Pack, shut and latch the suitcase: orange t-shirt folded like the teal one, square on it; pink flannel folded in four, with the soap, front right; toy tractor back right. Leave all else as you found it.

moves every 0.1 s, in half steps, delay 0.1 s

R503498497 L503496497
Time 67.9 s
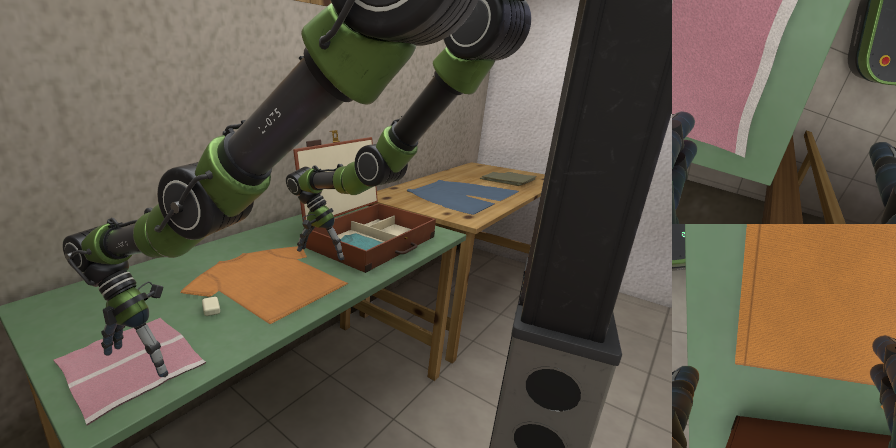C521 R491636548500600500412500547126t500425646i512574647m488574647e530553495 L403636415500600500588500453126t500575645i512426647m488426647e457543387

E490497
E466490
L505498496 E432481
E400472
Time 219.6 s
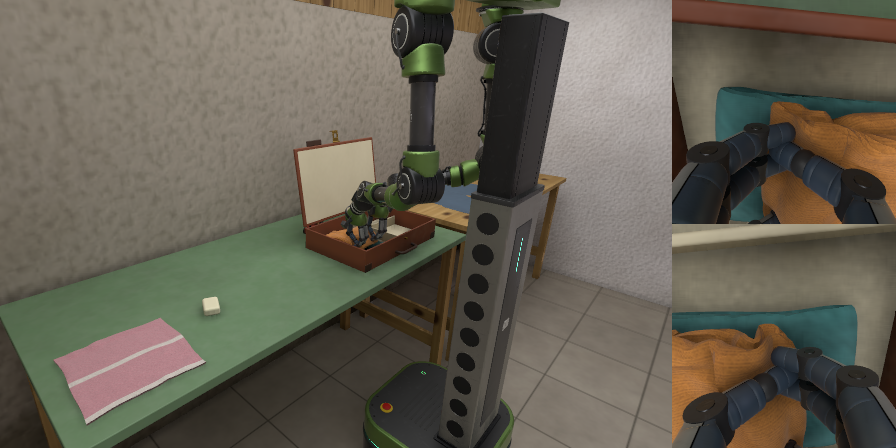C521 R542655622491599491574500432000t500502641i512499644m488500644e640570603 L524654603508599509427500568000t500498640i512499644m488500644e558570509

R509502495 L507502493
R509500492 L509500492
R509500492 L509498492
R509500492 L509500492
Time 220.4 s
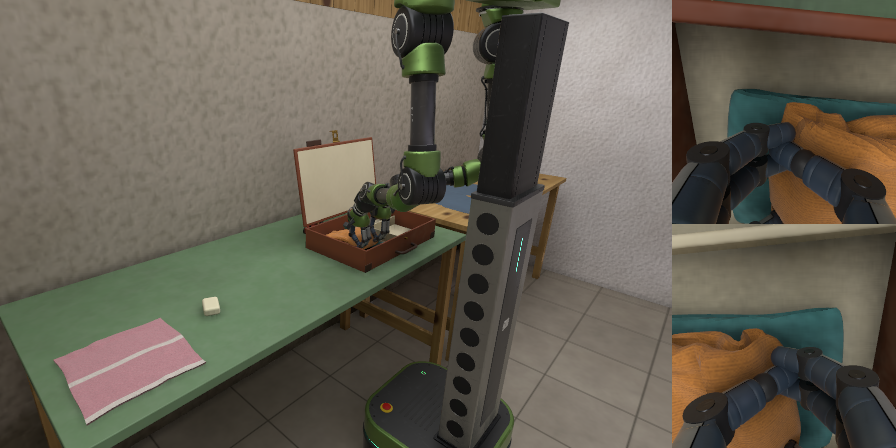C521 R544655620491599491573500432000t500502641i512499644m488500644e642570603 L526654601508599509427500568000t500498640i512499644m488500644e558569507

hold
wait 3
R500498500 L500498500
R500496500 L499498501
R497492503 L496496504
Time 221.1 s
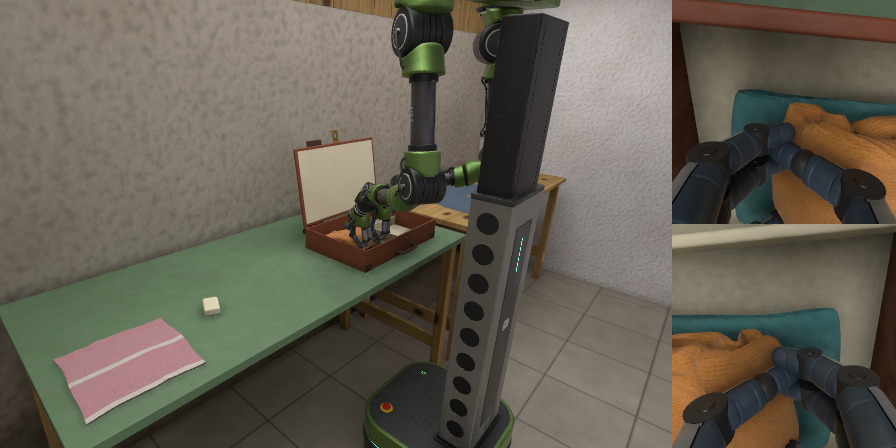C521 R544655620491599491574500432000t500502641i512499644m488500644e643570603 L526654601508599509427500568000t500498640i512499644m488500644e559569507

R496490504 L496496507
R493490507 L494494508
R493492507 L493494507
R491494508 L493494507
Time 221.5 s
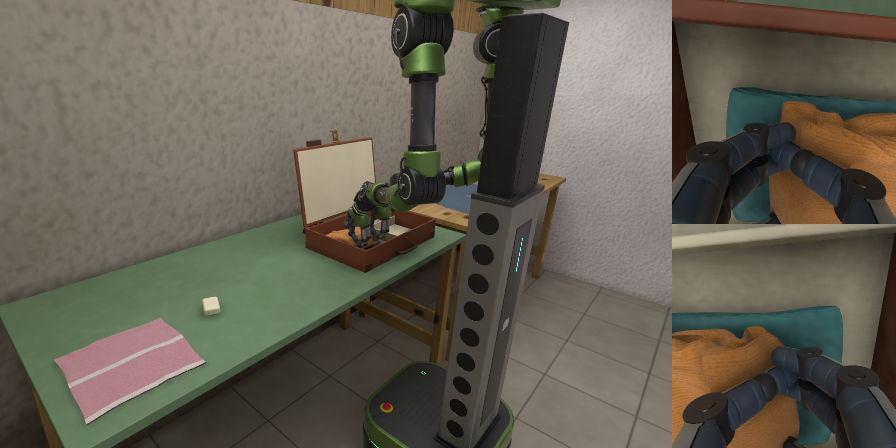C521 R543653621491599491574500432000t500502641i512500644m488500644e642570603 L525653602509599509427500568000t500498640i512499644m488500644e558569508

R491494508 L491494508
R491494508 L491496508
R491494508 L491496508
R491496508 L491496508
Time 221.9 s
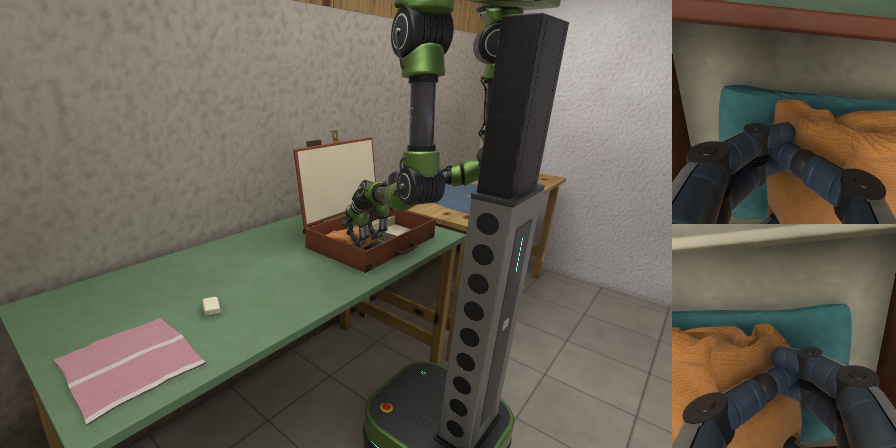C521 R542653623491599491573500432000t500502641i512500644m488500644e640570603 L524653604509599508427500568000t500498640i512499644m488500644e558570510

R491498508 L490496510
R491498508 L490496510
R490498510 L491498508
R490498510 L491498508
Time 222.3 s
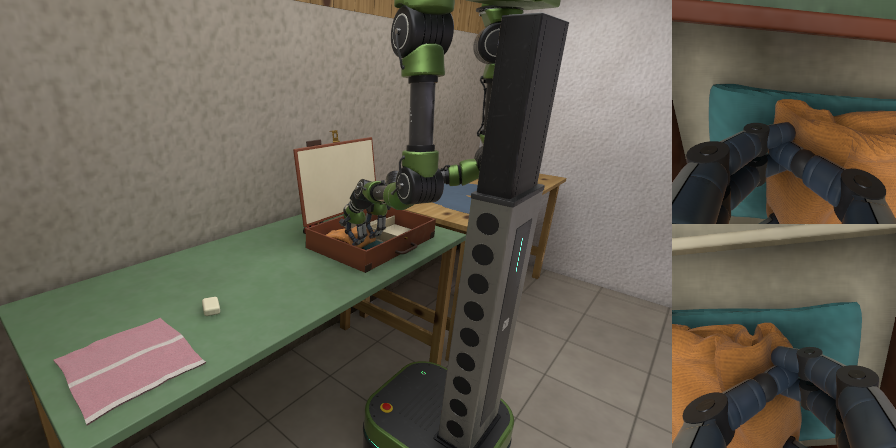C521 R540652624491599491574500432000t500502641i512500644m488500644e638570603 L522652605509599509427500568000t500498640i512499644m488500644e558570512

R490498510 L491498508
R491498508 L490498510
R493498507 L491498508
R494498505 L494500505
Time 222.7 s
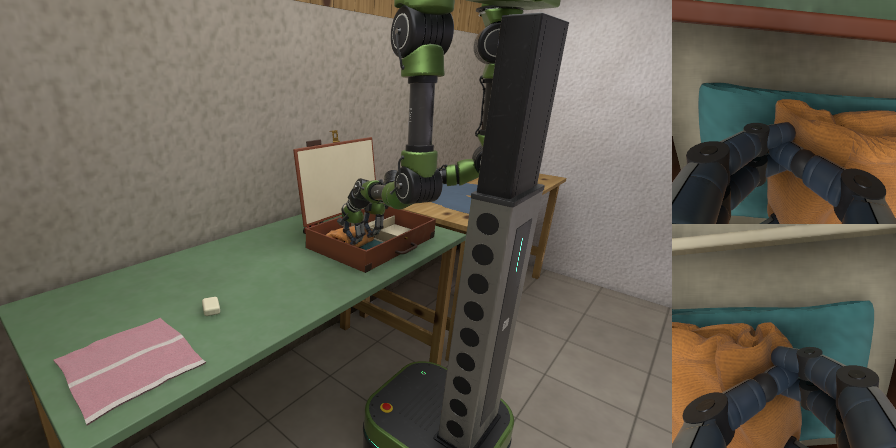C521 R538652626491599491573500432000t500502641i512500644m488500644e636571603 L520652607509599509427500568000t500498640i512499644m488500644e557570514

L497500503
hold
hold
hold
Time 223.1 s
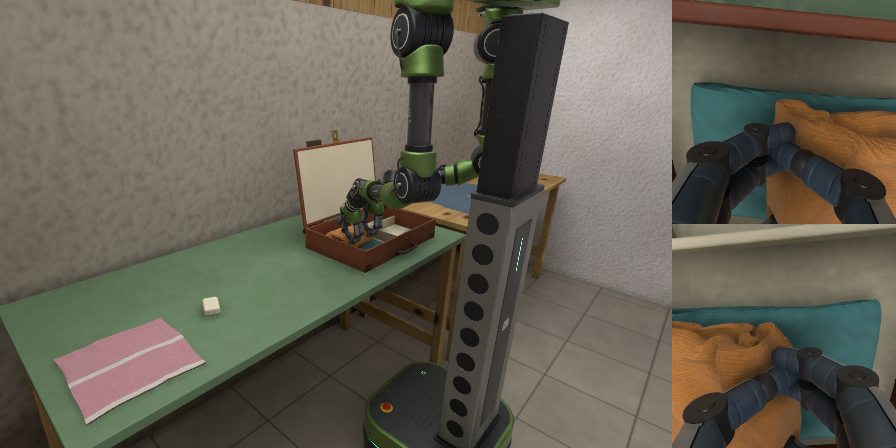C521 R537652627491599491574500432000t500502641i512500644m488500644e636571603 L519652608509599509427500568000t500498640i512499644m488500644e557570514

R500496500 L501494499
R500492500t500520486i500482490 L501490499t500481487
R500482500501500499500t500513492i500489494m500488494 L501482499500500503500t500488493i500511494m500511494
R500476500t500499500i500500499m500500499 L501476499t500502501i500499500m500499500
R500468500503500497500t500486504i500512502m500512502 L500468500t500514505i500489503m500489503
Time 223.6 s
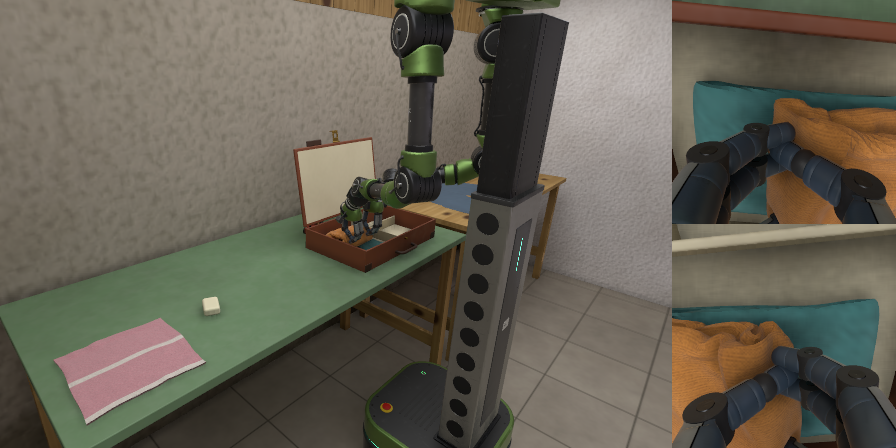C521 R537650627492599491574500432000t500501641i512501644m488501645e636571603 L519650608508599509427500568000t500499641i512498644m488498644e557570513

R500466500t500489504i500509502m500509502 L500464500497500503500i500491502m500491502
R499468501503500497500t500484504i500513502m500513502 L500468503t500516504i500488502m500488502
R499474501503500497500t500492502i500506501m500506501 L500474503497500503500t500507502i500495501m500495501
R497484503503500497500t500491501i500508501m500508501 L497484503t500508500i500493500m500492500
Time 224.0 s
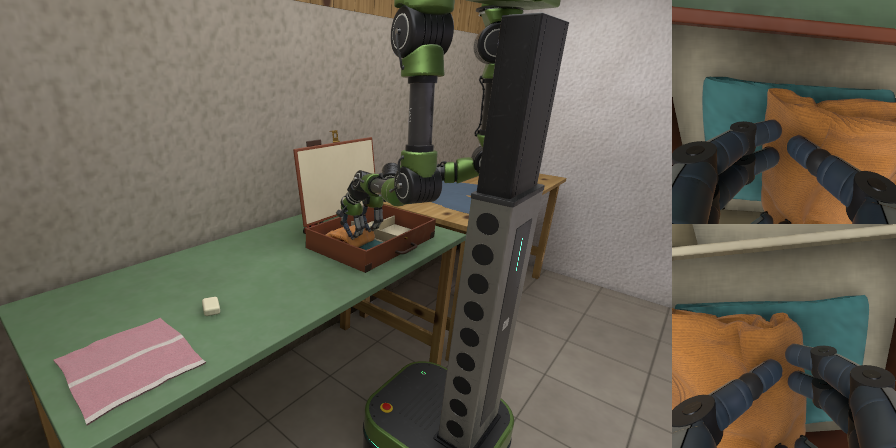C521 R537644627493600493573500432009t500486645i512513646m488513646e636571603 L519644608506600507427500568010t500514645i512487647m488487647e557570513

R496492504t500496500i500504500m500504500 L497492503t500504500i500496500m500496500
R494496505t500493500i500507500m500507500 L496496504t500506500i500493500m500493500
R494498505t500497500i500504500m500504500 L496498504i500496500m500496500
R493498507t500494500i500506500m500506500 L494498505t500505500i500494500m500494500
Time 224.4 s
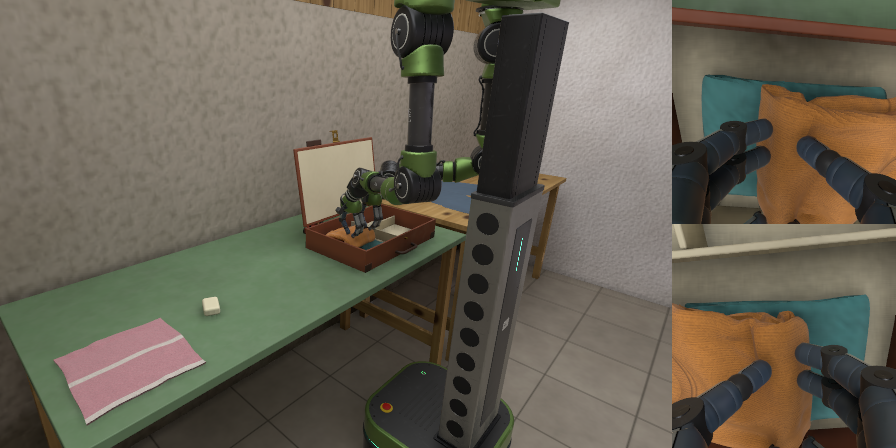C521 R535643628494600494573500432021t500480645i512519647m488519647e635571604 L518643609506600507427500568022t500520646i512481646m488481647e557570514

R491500508t500496500 L493500507i500496500m500496500
R491500508t500495500i500505500m500505500 L491500508t500505500i500494500m500495500
R490500510 L490498510i500496500
R491498511t500495500i500505500m500505500 L488498511t500505500i500495500m500495500
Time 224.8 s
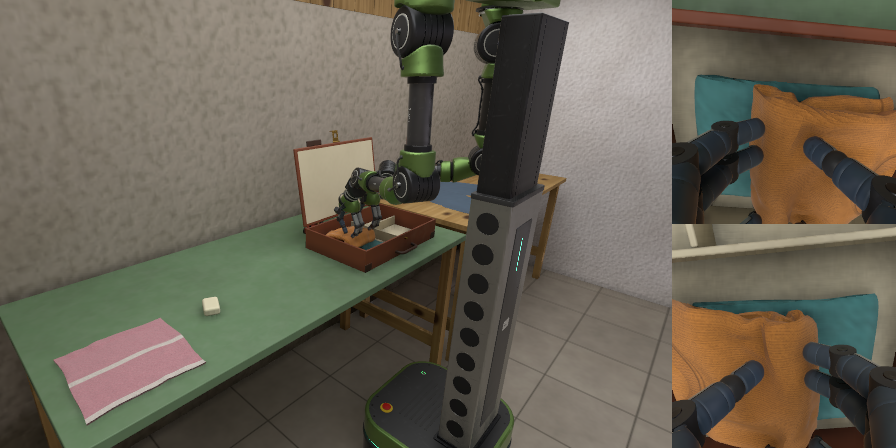C521 R534644630494600494574500432031t500475646i512524647m488524647e633571604 L516643611506600507427500568032t500525646i512476646m488476647e556571516

R491498511 L490498510499498501500
R490498510501500499500t500495500i500505500m500505500 L488500508t500505500i500495500m500495500
R490500510 L488500508
R490500510t500495500i500505500m500505500 L490498510t500505500i500495500m500495500
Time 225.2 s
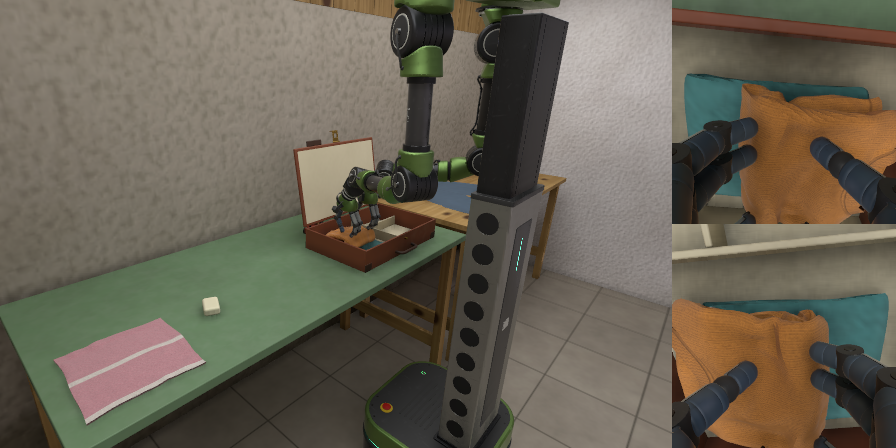C521 R532644632495600494573500432042t500470646i512529647m488529647e630571604 L514644612505600506426500568042t500530646i512471647m488471647e555571518

R491500508 L491498508
R493498507t500495500i500505500m500505500 L493498507t500505500i500495500m500495500
R494498505 L494500505
R496500504t500495500i500505500m500505500 L494500505t500505500i500495500m500495500
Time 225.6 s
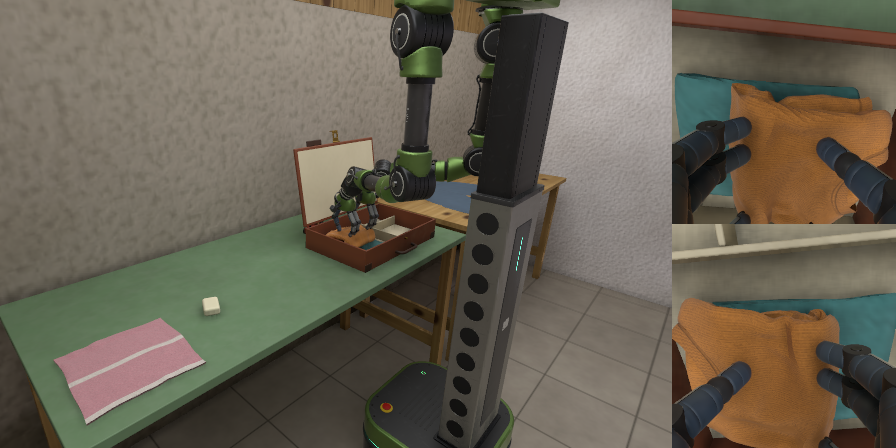C521 R530644634495600494574500432051t500465646i512533647m488533647e628571605 L512643614505600506426500568052t500535646i512466647m488467647e555571520

R496500504 L496500504
R499504501t500496500i500504500m500504500 L497502503t500504500i500496500m500496500
R500508500t500497500i500504500m500504500 L500508500t500503500i500497500m500496500
R501520499 L501520499
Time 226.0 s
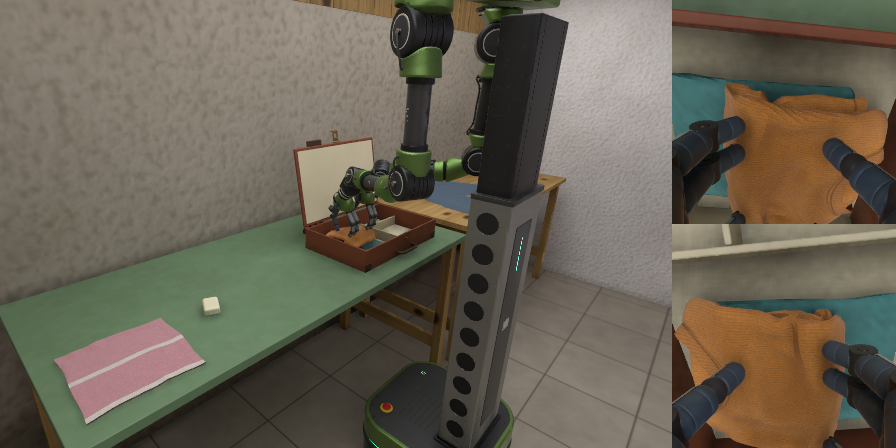C521 R529644634495600494573500432060t500461646i512538647m488538647e627571605 L512644615505600506426500568060t500539646i512462647m488462647e554571521

R501532499t500498500 L501532499t500502500i500498500
R503540500 L501540499
R500540500i500501500m500501500 L501540499m500499500
R500532500 L501532499
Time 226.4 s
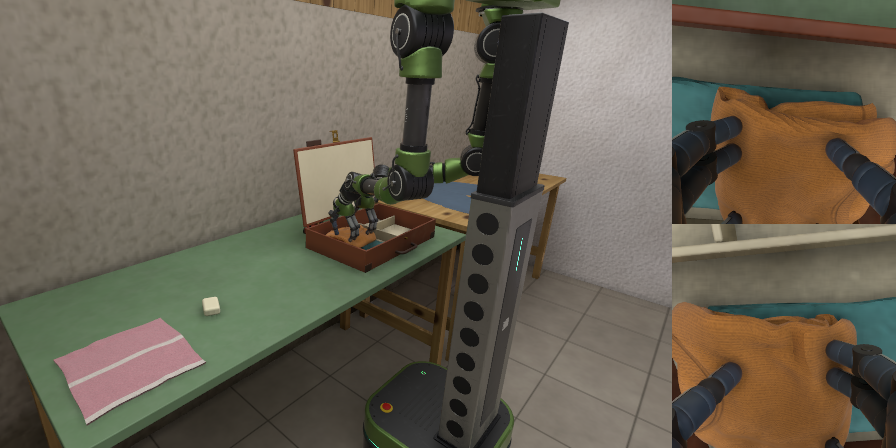C521 R530651634495600494573500432063t500459646i512539647m488539647e626571605 L512650615505600506426500568063t500541646i512461647m488460647e554571523

R501522499 L501522499
hold
Li500499500
hold
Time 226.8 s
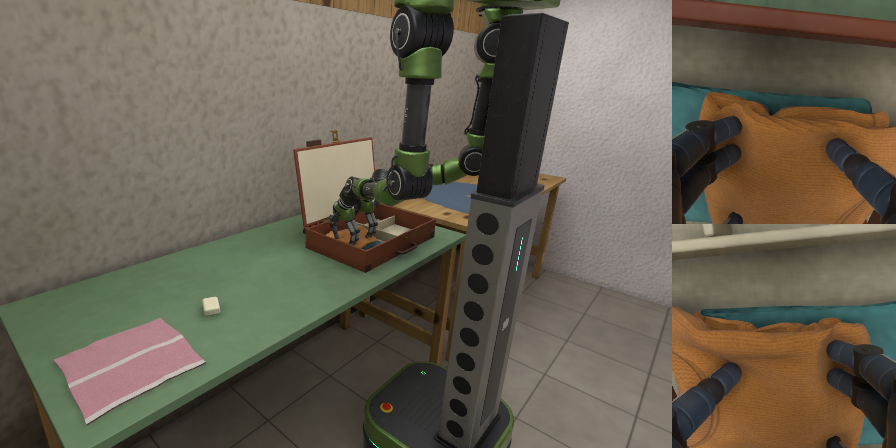C521 R529653634495600494573500432064t500459645i512540647m488540647e625571606 L512653615505600506426500568063t500541646i512461646m488460647e553571523

hold
Lt500501500
Ri500501500 L500502500m500499500
R503504500
Rm500501500 L501504499i500499500
hold
R503504497
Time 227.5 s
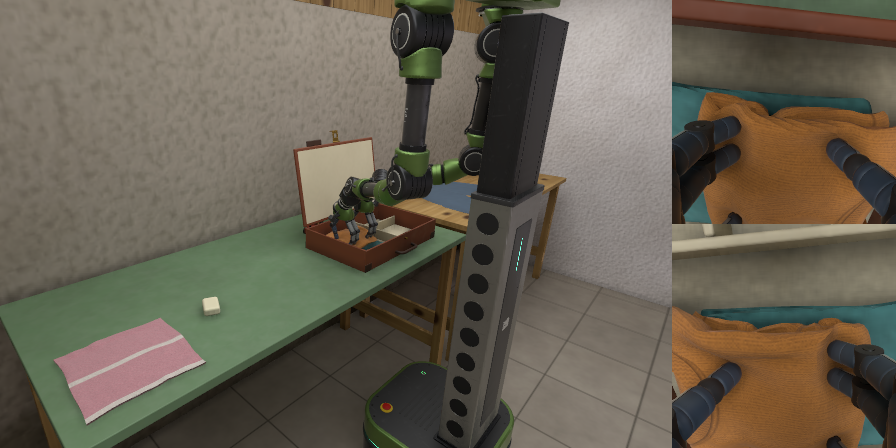C521 R529653634495600494573500432064t500459645i512540646m488540647e625571606 L512653615506600506426500567064t500541646i512460646m488460647e553571524

hold
L501502499
R504504499 Li500499501
Ri500500501 L501504499
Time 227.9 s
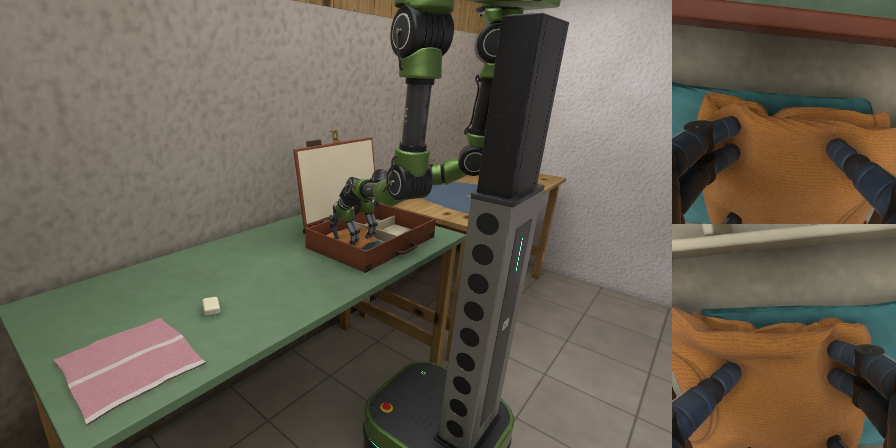C521 R529653634495600494573500432064t500459645i512540646m488541646e625571606 L512653615505600506426500568065t500541646i512460646m488460646e553571524

Lt500501500
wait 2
Rm500499500
R504506499
hold
Lm500501501
hold
Rm500500501
hold
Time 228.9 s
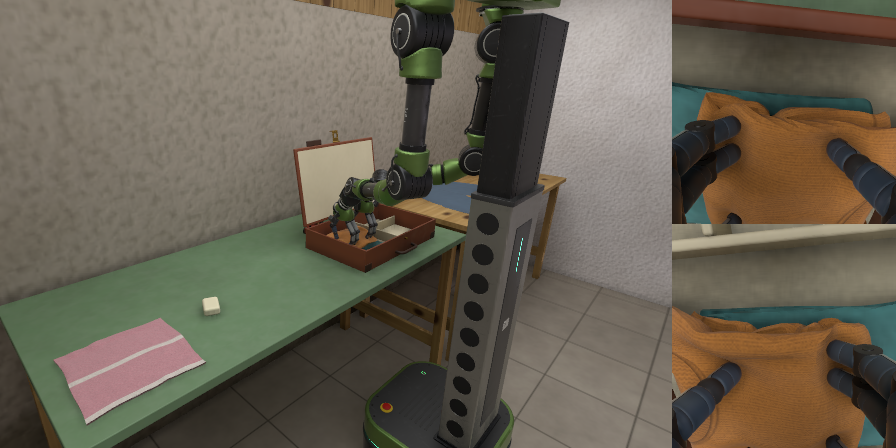C521 R529653634495600494573500432064t500459645i512540647m488540647e625571606 L512654615506600506426500568064t500541645i512460647m488460646e553571524

Ri500501500 Li500499500
Lm500500499
hold
Rt500499500m500501500 Lt500502500m500499500
R504504496i500501500 L503504494i500499500m500499500
R507504493t500498500i500503500m500502500 L506504492t500503500i500498500m500498500
R510504490t500498500m500502500 L509502489
R512504489t500497500i500504500m500504499 L510502488t500503500i500496500m500497500
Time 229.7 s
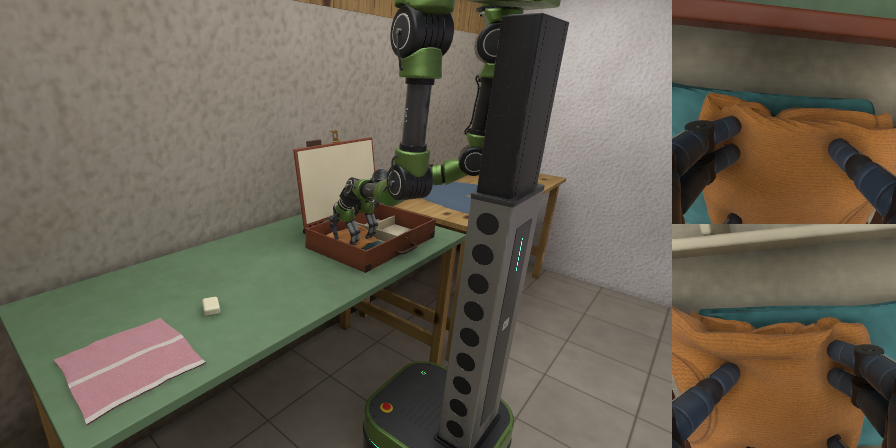C521 R530653634495600494573500432066t500457645i512541646m488541647e625571606 L512654614505600506426500568067t500543645i512460647m488459646e554571523

R513504488 L510504488
R515504486t500498500i500505500m500504499 L512504486t500502500i500494500m500496500
R515504486m500503500 L512504486
R513504488i500505500m500503500 L513504485t500502500i500494500m500495500
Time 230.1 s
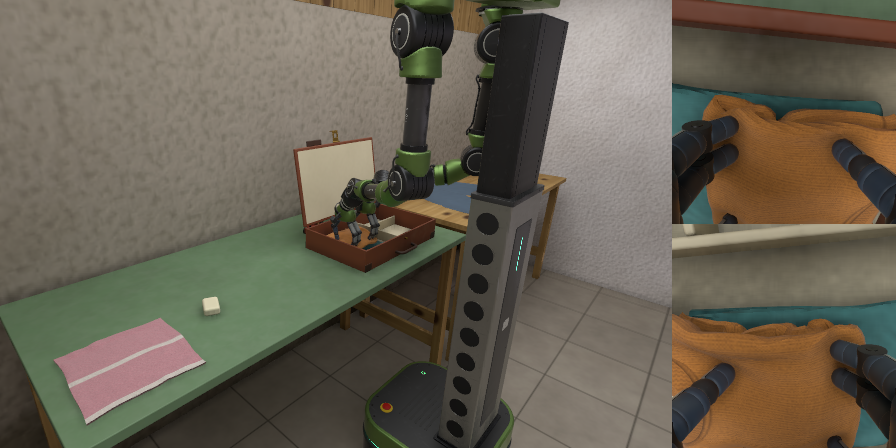C521 R531654632495600494573500432073t500453645i512543646m488544646e627571605 L513654613505600506426500568072t500546645i512456646m488458646e554571521

R513504488i500504501m500503501 L512504486t500501500
R513504488t500500501i500505501 L512504486t500501500i500496500m500494501
R515504486m500501501 L512504486
R515504486i500503500 L513504485i500496500m500494500
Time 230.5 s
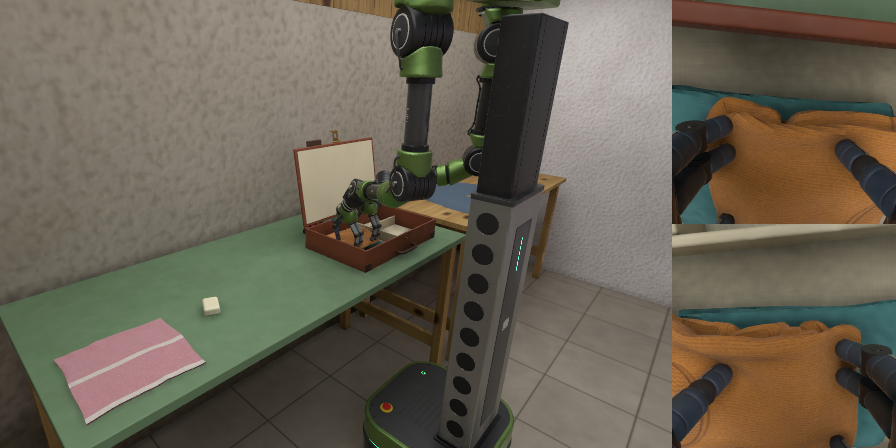C521 R533654630494600494573500432079t500451646i512547647m488547647e629571605 L515654611505600507426499568077t500548645i512453646m488455647e555571519

R513504485t500504500i500499500m500498500 L513506485i500497500
R512504486t500511499i500493499m500493499 L512506483t500501501i500497500m500494500
R512504486t500518498i500487499m500488499 L512504483m500494500
R513504488t500517498i500488499m500489499 L510504485t500501500m500494500
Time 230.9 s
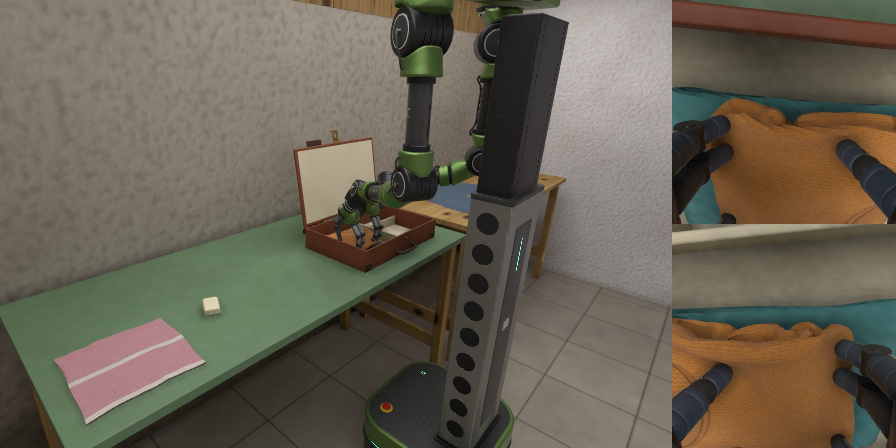C521 R534654628494600495573500432067t500457645i512542646m488541646e631571604 L517654609505600507426499568080t500549646i512452646m488454647e556571517

R512504489t500512499i500491499m500492499 L510506488m500494500
R509504492t500507500i500493500m500494500 L509506489t500498500i500502500m500500499
Lt500492500i500507500m500505500
R506504497t500503501 Lt500487500i500511500m500509500
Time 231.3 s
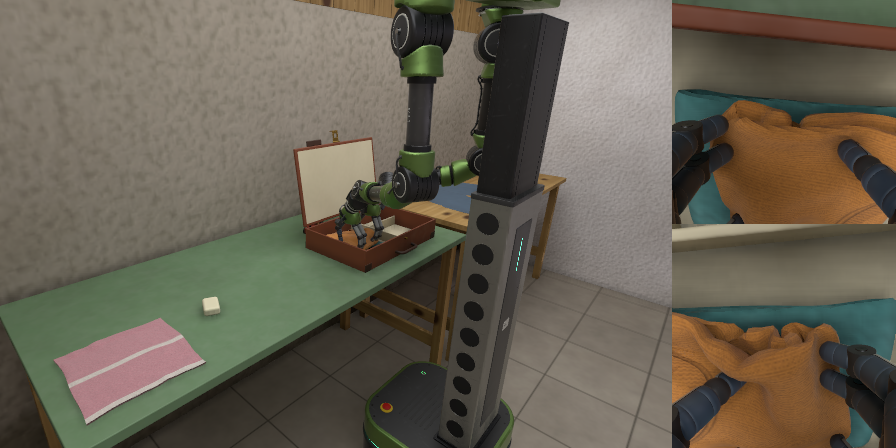C521 R535654627494600494574500432050t500465644i512533646m488533646e632571604 L517655608505600507426499568078t500549645i512453646m488456646e556571516

Lt500489500
Lm500505500
Rt500502500 Lt500494500i500505500m500504500
Ri500500501 Lt500496500
Li500503500m500502500
Rt500501500m500500501
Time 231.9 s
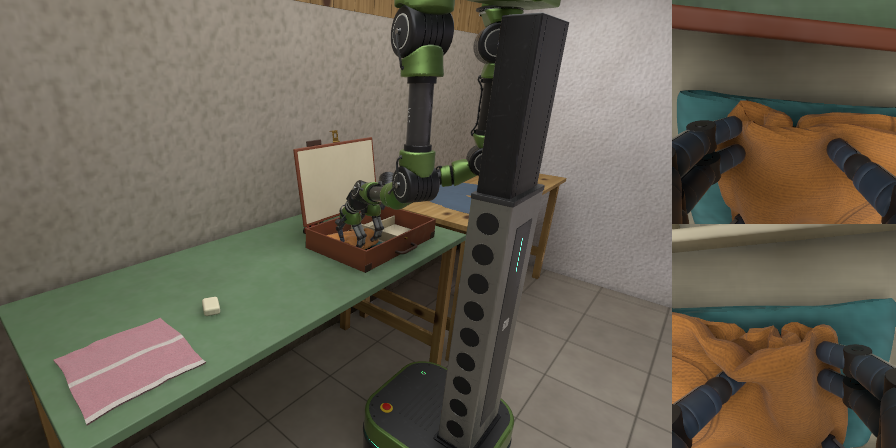C521 R535654627494600494574500432050t500465645i512533647m488533647e632571604 L518655608505600507426499568061t500541645i512462647m488464647e556571516

hold
Lt500497500i500501500
Rm500499500
R504502499t500499501i500502500m500501500 L503502497t500499500i500499500m500499500
R504500499i500501500 L503500497m500498500
R503494500t500491501i500509500m500509500 L502492496t500503500i500495500m500493500
R501486501t500499500i500502500m500502500 L500484497t500501500i500498500m500496500
R500478503t500492500i500508500m500507500 L499476499t500501500i500498500m500495500
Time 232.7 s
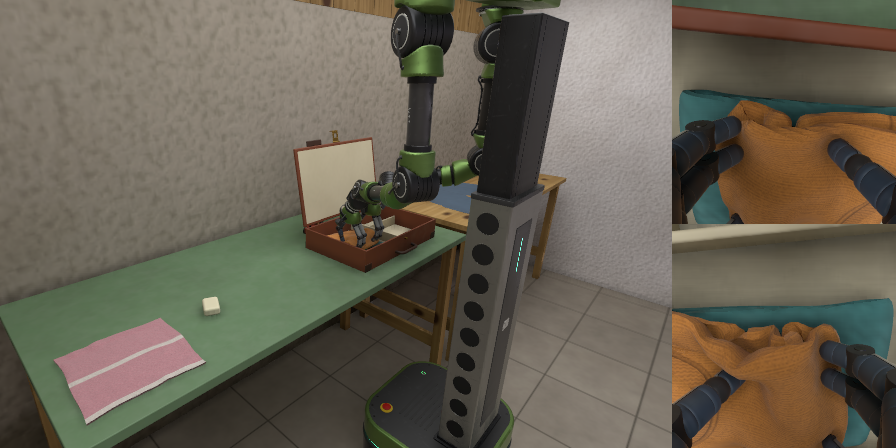C521 R536653627495600494574500432059t500461646i512538647m488538647e632571604 L518653608505600506426500568067t500543645i512459647m488460647e556571515

R500470503t500496500i500502500m500501500 L497468503t500498500i500501500m500499500
R498466504m500502500 L494464503t500496500i500503500m500503500
R497462508499500501500t500501500i500498500m500498500 L491460503501502499500t500490499i500507499m500508499
R495462515t500505499i500496499m500496499 L486460505t500482497i500514498m500516498
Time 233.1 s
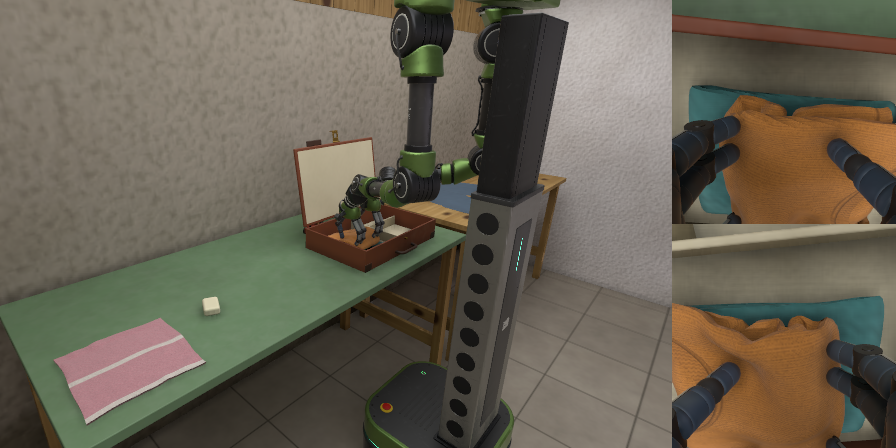C521 R535648628495600494573500432064t500458646i512540647m488540647e633571604 L517648608506600506426500568060t500539645i512461646m488462646e557570515

R494460522497502503500t500501500i500499500m500499500 L480460508503500497500t500499500i500501500m500501500
R492458529497502503500t500503500i500497500m500497500 L473460512503500497500t500504501i500499501m500498501
R490458534496500504500t500511498i500491499m500491499 L470460512502500496500t500505502i500498501m500497501
R492460535t500505500i500496500m500496500 L468460510502500496500
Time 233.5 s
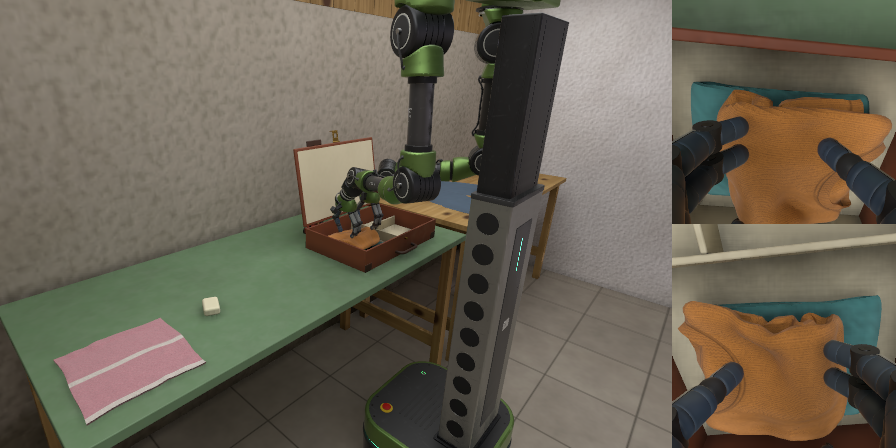C521 R533641633493599492573500432055t500463645i512535647m488535647e633571604 L512641610507599508427500568054t500536645i512465647m488465647e557571516

R492464535496500501500t500508499i500493499m500493499 L469464507
R493468534t500499501i500500501m500500501 L470468506503500497500t500497500i500502500m500503500
R496472531499500501500t500500501 L472472505t500499500i500501500m500501500
R499480525499500501500m500501500 L477478505t500496499i500503500m500503500
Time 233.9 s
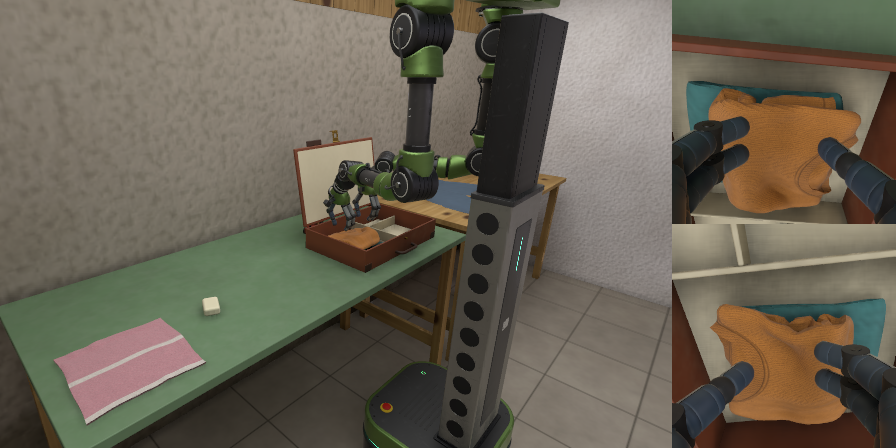C521 R532635639492599490573499432047t500468645i512532647m488532647e630571604 L507635611510599509427501568050t500534646i512467647m488467647e556571519

R501486518 L483484502t500499500i500502500m500501500
R501492510
L497496500
hold
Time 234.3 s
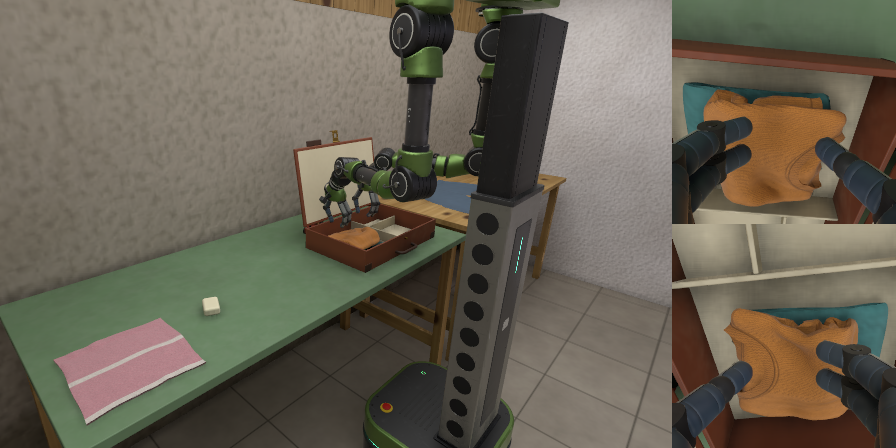C521 R532633642492599489573499432047t500467646i512532647m488531646e630571604 L504633612510599509427501568048t500533646i512468647m488468647e555571520

hold
R499500499 L501502501
R494504500i500499499m500499500 L500504506t500499500i500501500m500501500
R489510500500500497500 L501510513499500499500
R482516501t500502499m500500501 L499514520496500498500
